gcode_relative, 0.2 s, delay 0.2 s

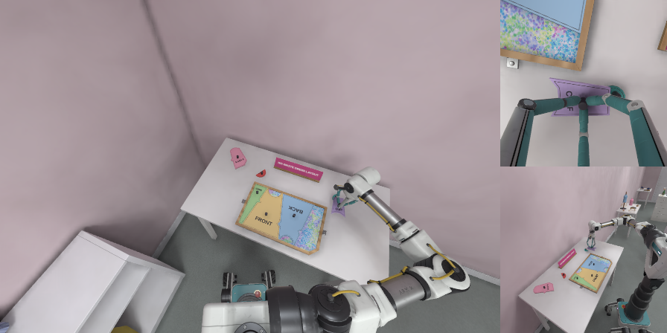R 480 -512 71, 2 0 -100, 73 -69 1, 10, tips 0 -12 199, 9 5 198, -10 6 199. Base. Camera 81 -15 1061, 56 -1 -83, -4 -100 -1

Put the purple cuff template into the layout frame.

G91 G1 X-9.2 Y30.5 Z-11.4 A0.9 B-0.6 C-3.2 S0.0
M100 (thumb) 0.0 -3.8 0.9
M100 (index) 4.6 3.1 2.0
M100 (middle) -5.9 2.8 2.0
